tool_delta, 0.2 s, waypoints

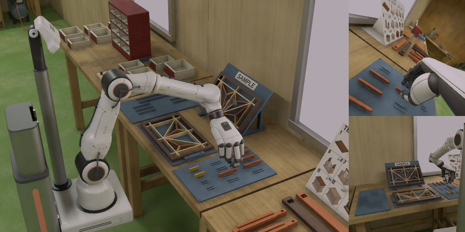R 216 1177 1590, 4 100 -9, 47 -10 -88, 13, tips 21 50 176, 33 84 178, 9 84 178, -14 57 94, -31 56 85. Base. Camera 1233, -1 51 86, 100 2 0

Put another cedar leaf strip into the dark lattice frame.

R502504504499500502499t500500500i500500499m500500500r500500500l501500499 B500500500
